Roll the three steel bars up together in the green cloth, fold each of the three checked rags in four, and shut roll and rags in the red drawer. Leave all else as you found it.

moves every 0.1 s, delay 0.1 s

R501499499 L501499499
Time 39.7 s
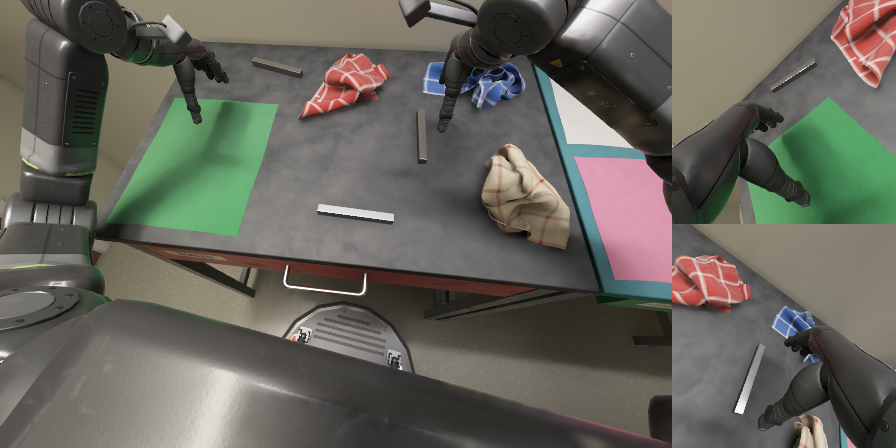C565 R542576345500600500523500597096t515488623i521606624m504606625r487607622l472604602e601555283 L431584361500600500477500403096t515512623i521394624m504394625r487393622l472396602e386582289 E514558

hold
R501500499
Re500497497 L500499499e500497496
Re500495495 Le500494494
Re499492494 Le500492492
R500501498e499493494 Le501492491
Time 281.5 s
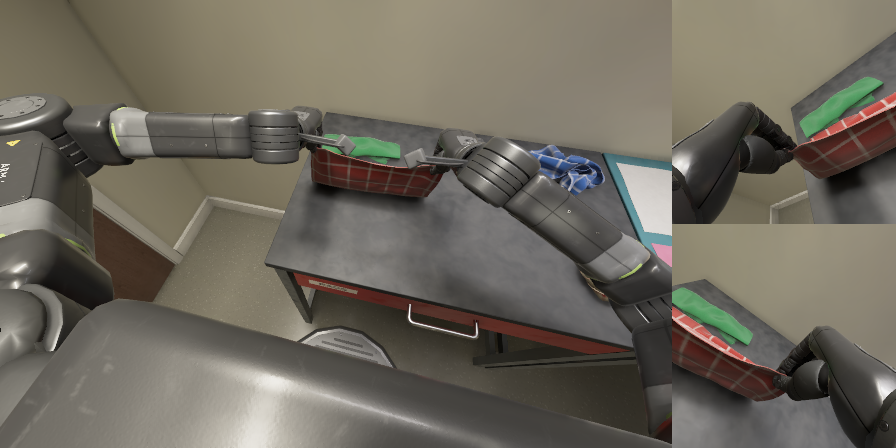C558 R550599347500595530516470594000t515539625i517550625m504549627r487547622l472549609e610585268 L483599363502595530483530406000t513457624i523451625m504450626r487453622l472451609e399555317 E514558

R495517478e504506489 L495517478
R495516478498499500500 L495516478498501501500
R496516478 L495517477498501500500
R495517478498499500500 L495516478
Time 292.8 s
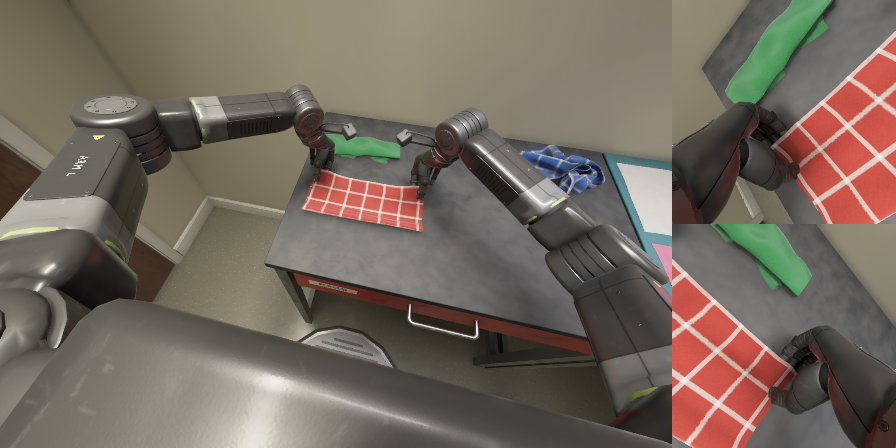C559 R552633360495594466505535594034t515522624i521571625m504571625r487571621l472574609e592584284 L486633374487594468464466413034t515478624i521429625m504429625r488428621l473427609e419560326 E514558

L501498502
R500498501
R501498501 L500498501
L501498500
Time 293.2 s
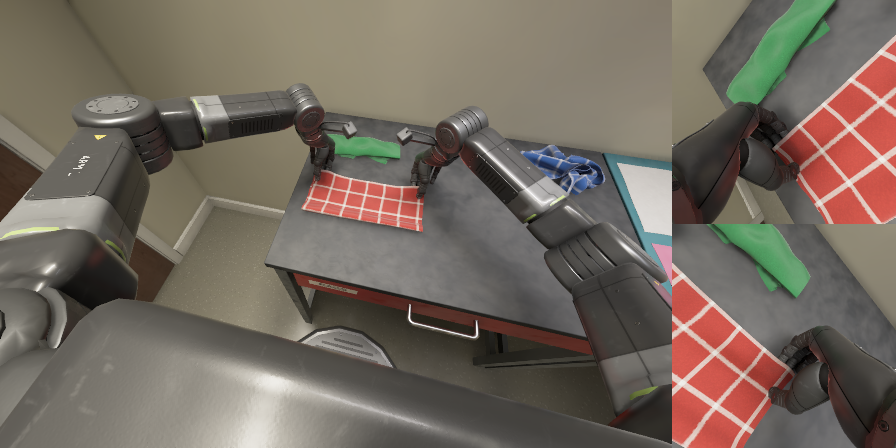C559 R552633360495594466505535594034t515522624i521571625m504571625r487571621l472574609e592583285 L486633375487594468464466413034t515478624i521429625m504429625r488428621l473427609e419560326 E514558

R500499500 L501498501
R500499500
hold
hold
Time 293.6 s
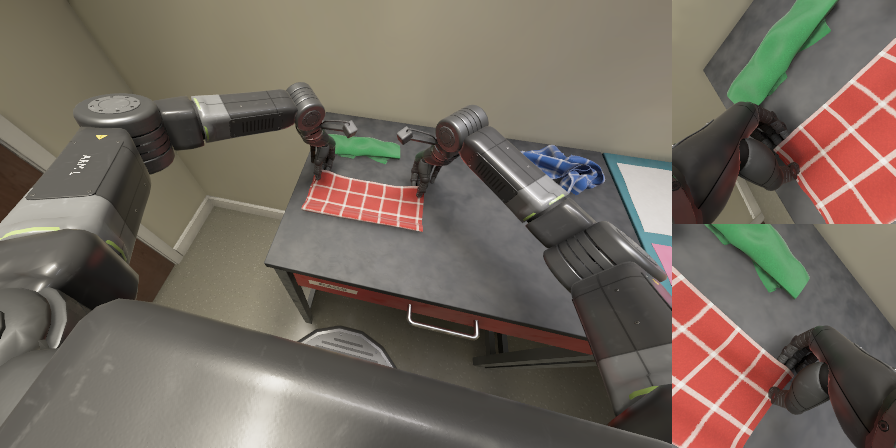C559 R552633361495594466505535594034t515522624i521571625m504571625r487571621l472574609e592583285 L486633376487594468464466413034t515478624i521429625m504429625r488428621l473427609e420560326 E514558

hold
R501492501502498500500t500498500i500502500m500502500r500502500l500502500 L500492501501502499500t500502500i500498500m500498500r500498500l500498500
R502486503504496500500 L500486503503504499500
R502480504505493500500 L501480504505507498500
R501480502506490500500 L501479502505510497500
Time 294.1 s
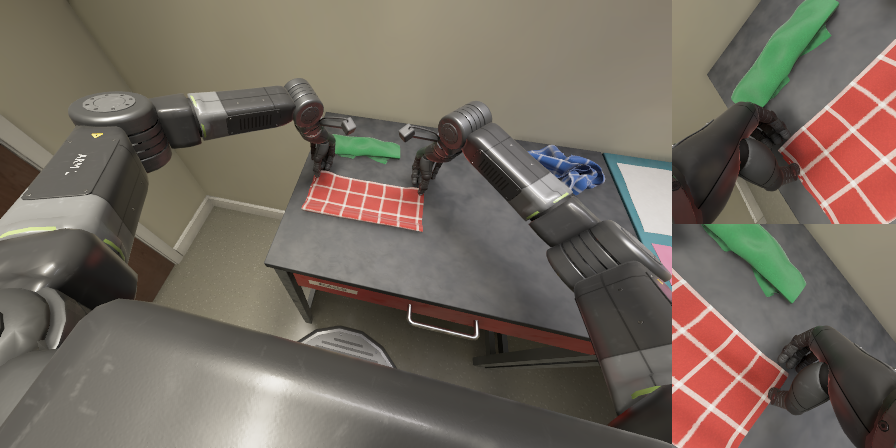C559 R553630362496595468502532595037t515521624i521573625m504573625r487573621l472575609e592582285 L486630377487595471461468414037t515479624i521427625m504427625r488427621l473425609e419559326 E514558

R499481499506487501500 L501480501505512496500
R498483496506485501500 L501483499504514496500
R497485494505484501500 L503485497504515496500
R497486492505483500500 L503486496504515497500e493496498
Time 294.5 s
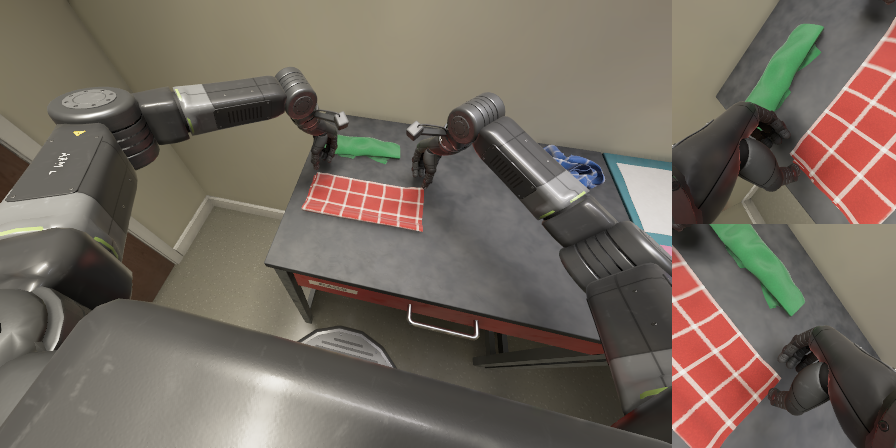C559 R552623362500597475486524596038t515520624i521573625m504573625r487573621l472575609e596581284 L487623377487597479446475419037t515479624i521427625m504427625r488427621l473425609e415557325 E514558

R496487490505484501500 L504488496504515497500e492495497
R494489487505484501500 L505489496504515497500
R492491483505484501500 L505490495503516496500
R491492481505483501500e513499489 L506491494503515496500
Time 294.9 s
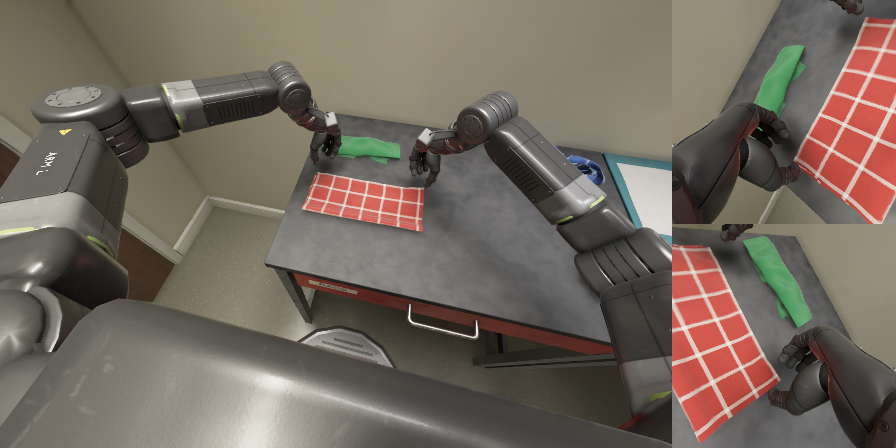C559 R550619359504598482465518592038t515520624i521573625m504573625r487573621l472575609e600580281 L488619377488598486430482431037t515479624i521427625m504427625r488427621l473425609e412556324 E514558

R491494479505485501500 L507494493503514496500
R491496479504486501500 L507495494504513497500
R492498481503489501500 L506498495503510498500
R494498485502492500500 L504498496502507498500
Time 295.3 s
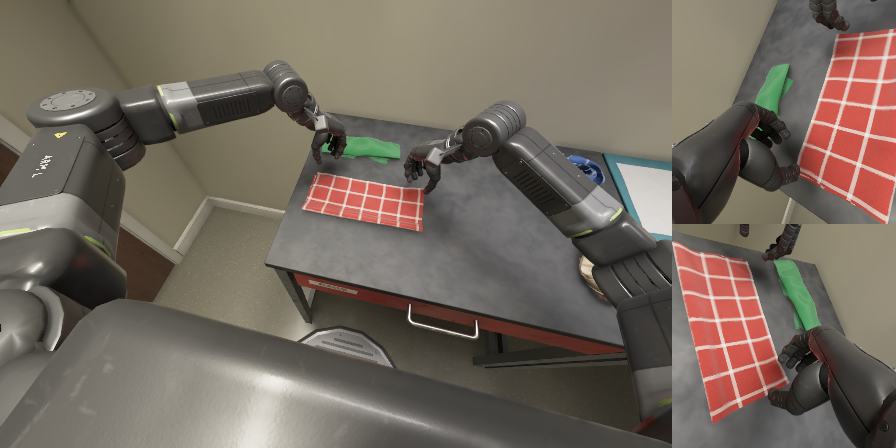C558 R547618352506599489448512584038t515520624i521573625m504573625r487573621l472575609e604581277 L491617375490599493418488444037t515479624i521427625m504427625r488427621l473425609e411557323 E514558

R497498491501496500500 L503499497
R498499496
L500499499500501500500
L500499499
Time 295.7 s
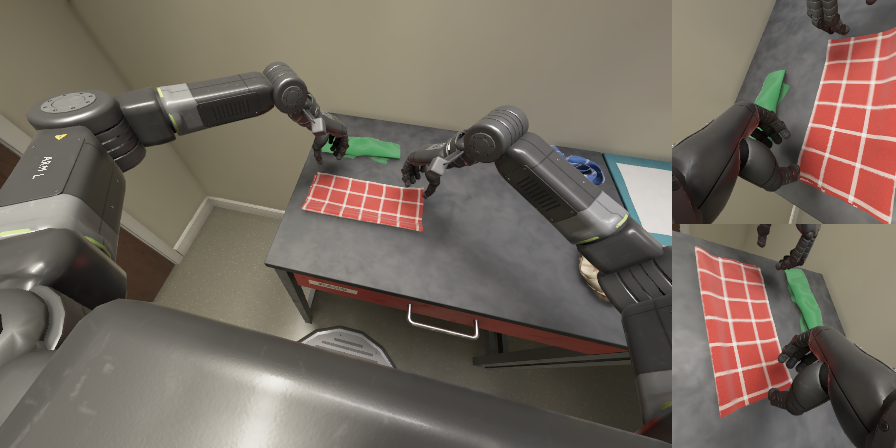C558 R546617349506599491443511582038t515520624i521573625m504573625r487573621l472575609e606581275 L492617375491599494415489448037t515479624i521427625m504427625r488427621l473425609e410557323 E514558

hold
hold
R496499496501496500500t500499500i500501500m500501500r500501500l500501500 L503499497500503500500t500501500i500499500m500499500r500499500l500498500
R490499494502492500500 L507500496501507499500
R483501491503487501500 L512502495502512498500l500499500
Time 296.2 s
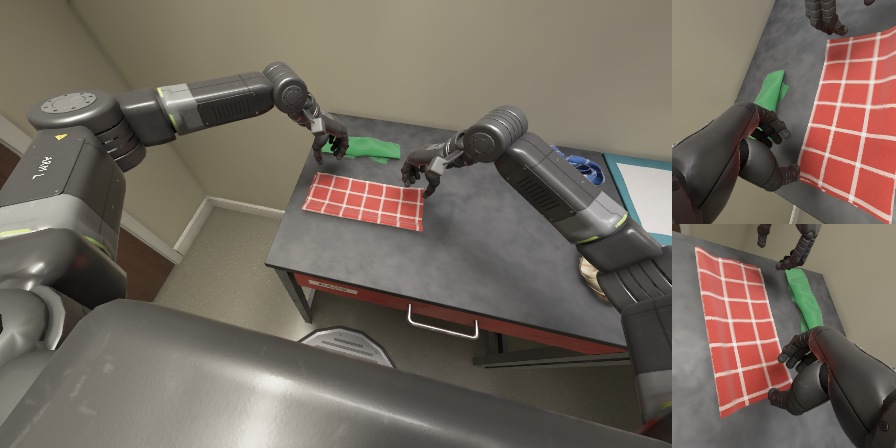C559 R546617349506599491443511581038t515520624i521573625m504573625r487573621l472576609e606581275 L492617374491599494415489449038t515479624i521427625m504427625r488426621l473425609e410557323 E514558

R478502490503484501500 L516503494502516498500
R476503489503483501500 L519505492502518498500
R476503490503482501500 L520506492502518498500
R476505491504482501500 L519507492503518498500
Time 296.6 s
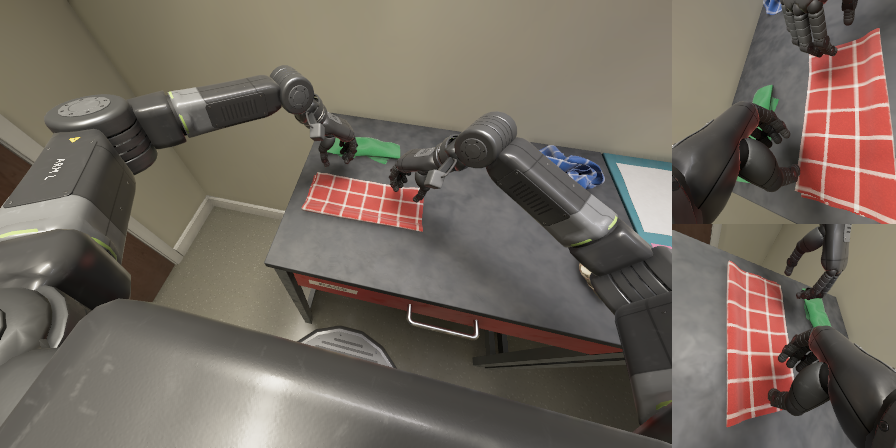C558 R538618346507600496428507569040t515520624i521574625m504574625r487574621l472576609e604583275 L497619373493600498406492466039t515480624i521426625m504426625r488426621l473423609e414560324 E514558

R474506491504482501500 L520507492503518497500e515508504
R474507492504483501500 L520509491502518497500e517508504
R473508493503484502500 L521510491502518497500
R474511494503484502500 L522511491502517497500
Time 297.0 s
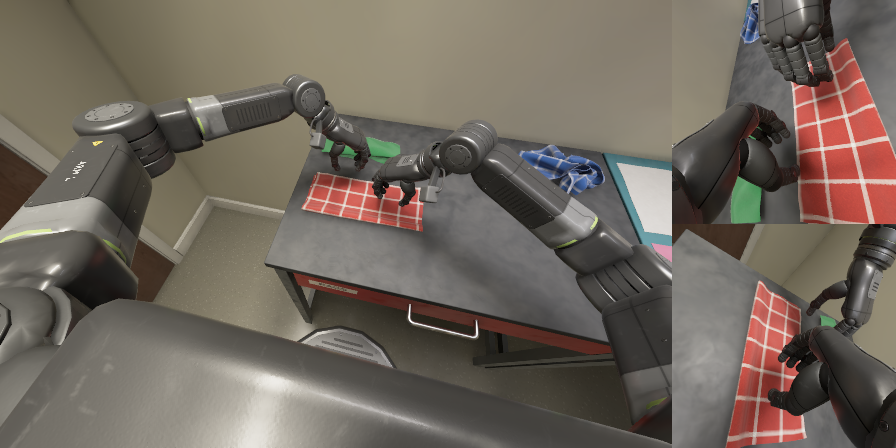C559 R529621343506600503414504551040t515520624i521574625m504574625r487574621l472576609e601585277 L505622370496600503401496488039t515480624i521426625m504426625r488426621l473423609e419563326 E514558

R474513494504485502500 L522513491502517497500
R474514495504486502500 L521514491502516497500
R477513496504488502500 L519514492501514497500
R481512497503490501500 L516511493501511498500
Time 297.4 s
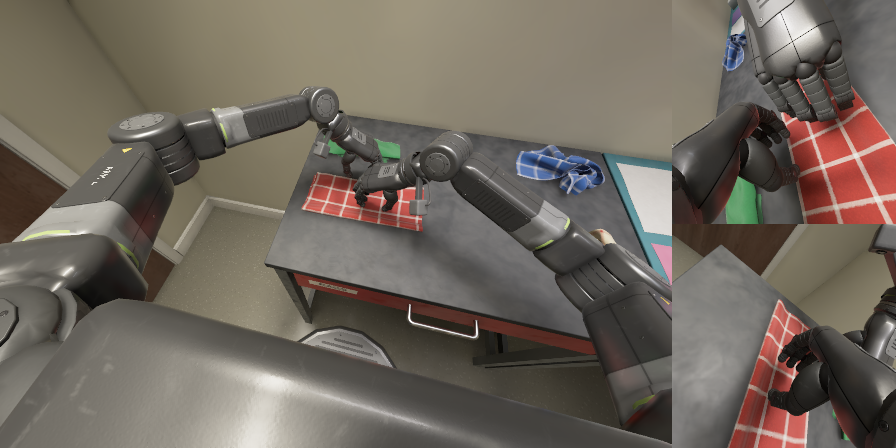C559 R519626341502600508406500533040t515520624i521574625m504574625r487574621l472576609e596588279 L513627367500600505401500511039t515480624i521426625m504426625r488426621l473423609e427568326 E514558

R486509497502493501500 L512509495501508499500
R492504498501496501500 L507504497
L503501498
R499499499 L500499499500500499500
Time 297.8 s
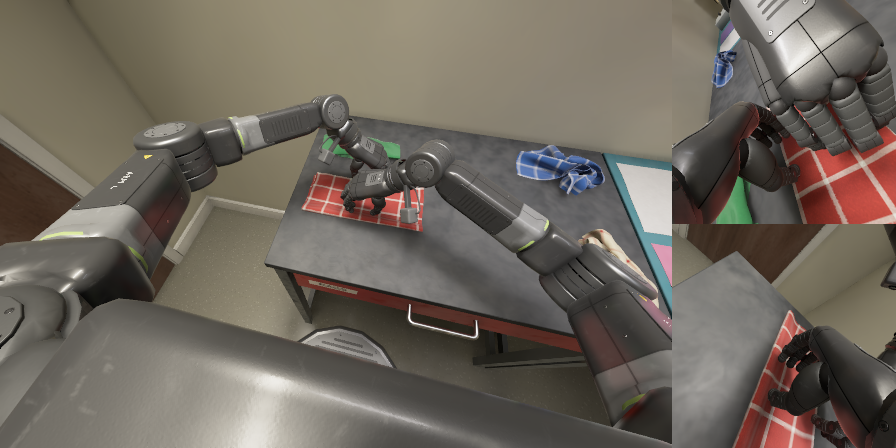C559 R513630341500599511403497523040t515520624i521574625m504574625r487574621l472576609e593590280 L518631366503600506403502522039t515480624i521426625m504426625r488426621l473423609e432571326 E514558

hold
hold
hold
hold
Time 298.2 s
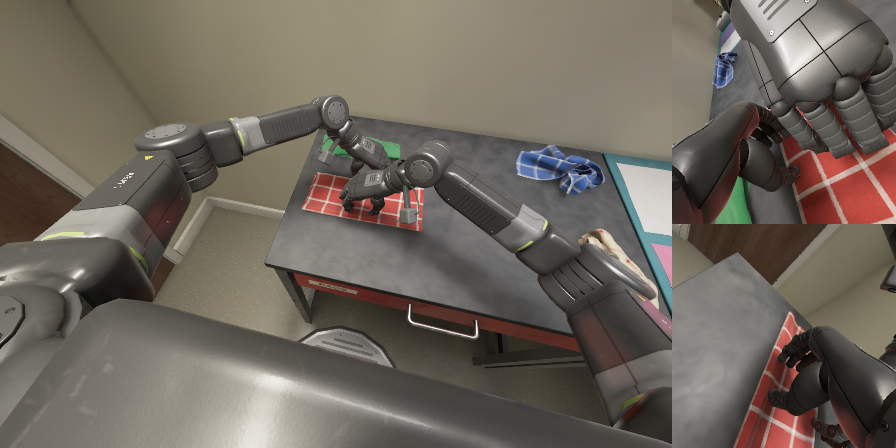C559 R512630341500599511403497523040t515520624i521574625m504574625r487574621l472576609e592590280 L518631366504600506403503522039t515480624i521426625m504426625r488426621l473423609e432572326 E514558

R501501499 L500500499
R501503500 L500502499
R501506500 L500505499
R500507500 L500506499
R500509500 L500506499
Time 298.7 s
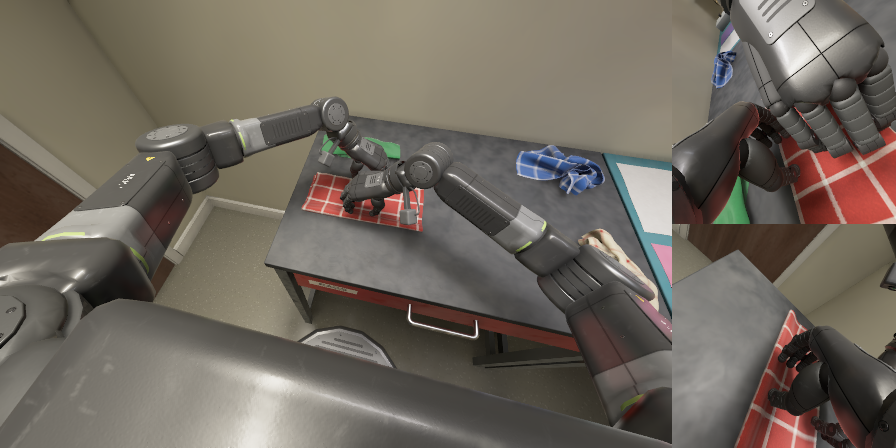C558 R513631341500599511403497523040t515520624i521574625m504574625r487574621l472576609e592591280 L518633366504600506403502522039t515480624i521426625m504426625r488426621l473423609e432572326 E514558

R500509500 L500506499
R500509500 L500506499
R500508500 L500506499
R500506500 L500505499
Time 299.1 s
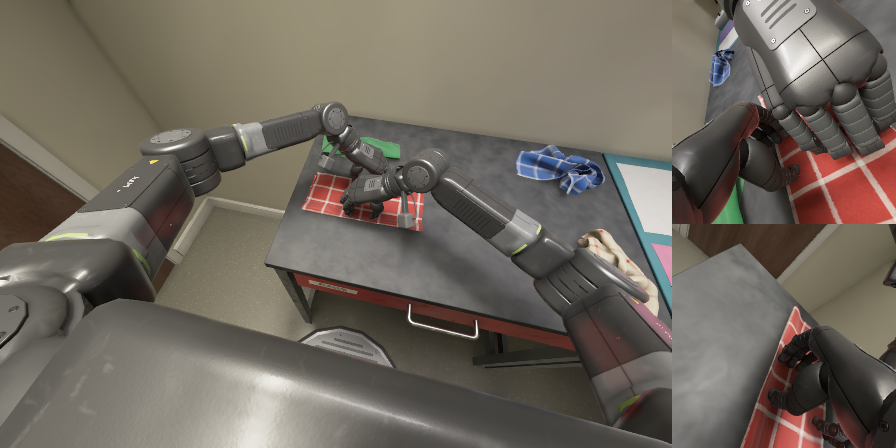C558 R513635342500599511403497523040t515520624i521574625m504574625r487574621l472576609e591592279 L518635366504600506403503522039t515480624i521426625m504426625r488426621l473423609e433574326 E514558

R500504499 L500504498
hold
hold
R501504500t501501500
Li499500500
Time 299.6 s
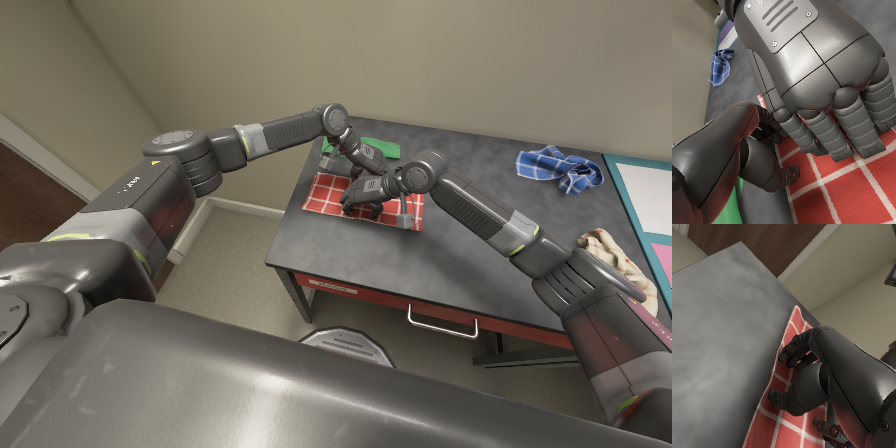C558 R513636342500599511403497523040t515519624i521574625m504574625r487574621l472576609e591593280 L519636366504600506403502522039t514481624i521426625m504426625r488426621l473423609e434574326 E514558

Lt501500501
Rt500503500i500498500r500496500l500496500 Lt501497500i500501500m500501500r500504500l500504500
Rt501511499i500494499m500498500r500494500l500494500 Lt501489498i500505499m500503499r500506500l500506500
Rt501518497i500491498m500496499 Lt502482496i500509498m500505498
R501504499500500501500t502520496i500490498m500494499r500497500l500497500 Lt502480496i500510498m500506499l500503500
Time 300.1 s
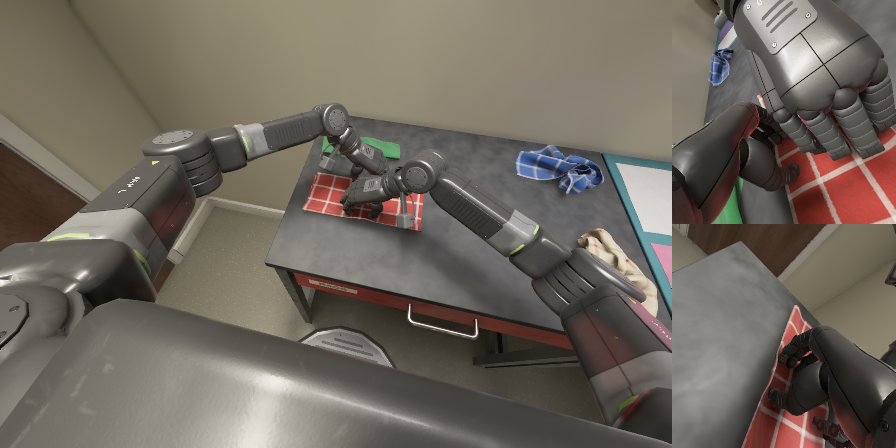C558 R513636342500599511403497523033t514523624i521571625m504573625r487570621l472572609e591593280 L519636366504600507403502522033t515476623i521429625m504428625r488430621l473428609e434574326 E514558

Rt502516496i500492499m500494499r500497500l500497500 Li500508499r500503500l500503500
R501502498500500501500i500493499m500494499r500496500l500496500 L499502499500500499500t501492498i500506499m500504500r500503500l500504500
Rt501506498i500494499m500495499r500495500l500495500 Lt500495499i500506500m500504500r500505500l500505500
R501502498500500501500t500502500m500496500r500495500l500495500 L498502499500500499500m500504500r500505500l500505500
